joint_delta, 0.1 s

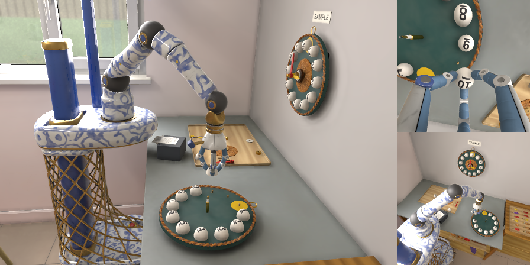R joints 54 47 13 87 -13 48 -117, 433 -373 120, 0 0 -100, 16 99 0, 30, tips 0 -22 145, 21 12 145, -20 12 146. Torso joints 582. Base. Camera 259 -1326 660, 11 92 -38, 99 -11 3

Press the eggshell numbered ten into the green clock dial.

R522514515471483512430485t500523488i470482480m530482480 B500500500
